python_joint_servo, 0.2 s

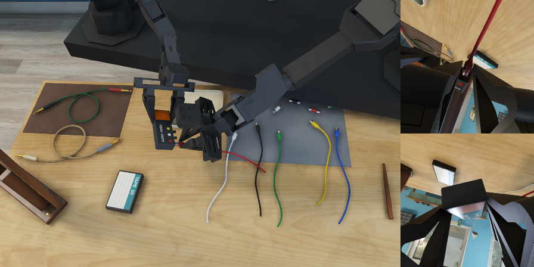R joints 57 19 118 -79 36 81, 405 -155 126, 73 8 -67, -47 77 -42, 43. L joints 49 48 66 44 27 -44, 449 -83 114, 19 -72 -67, 89 42 -19, 16. Camera 835 154 824, -50 -24 -83, -31 95 -8
right.servo_j([0.992, 0.333, 2.067, -1.383, 0.620, 1.417])
right.gripper.move(0.043)
left.servo_j([0.862, 0.844, 1.154, 0.766, 0.478, -0.761])
left.gripper.move(0.016)

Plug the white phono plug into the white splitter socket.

right.gripper.move(0.039)
left.servo_j([0.862, 0.841, 1.163, 0.775, 0.472, -0.771])
left.gripper.move(0.025)
